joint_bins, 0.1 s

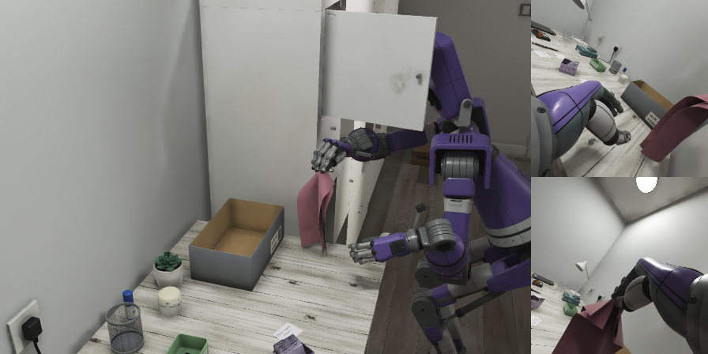R joints 108 -11 -66 89 -163 32 -134, 482 366 282, 34 77 -54, 22 49 84, 0, tips 13 40 124, 22 49 125, 5 51 127, -13 47 122. L joints 31 15 81 131 68 -89 42, 338 489 121, 79 -43 -44, -49 -87 -2, 40, tips 15 -20 125, 21 -74 126, 4 -74 125, -12 -75 122. Torso joints 259. Camera 165 1802 947, 29 -86 -43, -95 -32 -1

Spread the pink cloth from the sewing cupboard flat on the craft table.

128 127 128 127 127 128 128 0 128 128 128 128 128 128 128 128 128 128 128 128 128 127 128 128 127 128 128 106 128 128 128 128 128 128 128 128 128 128 128 128 128
